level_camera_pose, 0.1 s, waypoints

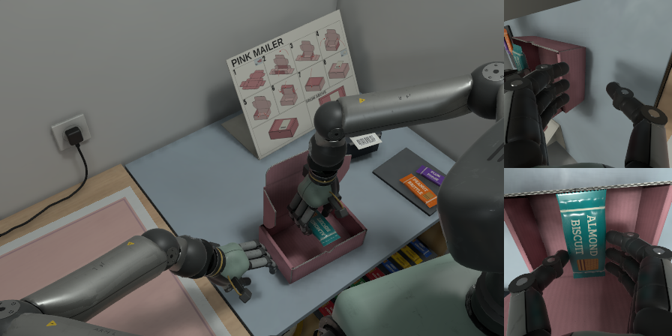R 151 954 708, -2 100 -1, -86 -2 -52, 46, tips 0 -33 145, 23 30 146, 0 30 146, -23 30 146. L 11 972 574, 56 77 32, -68 64 -36, 47, tips 0 33 145, 23 -32 147, 0 -31 147, -23 -32 147. Base. Camera 1059, 0 74 67, 100 0 0
R538738427498600499414498448046t500500500i500500500m500500500r500500500 L503743393556577532432564464047t500500500i500500500m500500500r500500500 B500500500

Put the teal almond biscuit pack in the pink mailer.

R536747429498600499414498448032t500508498i500496500m500497499r500497499 L503743393556577532432564464048i500501500r500501500
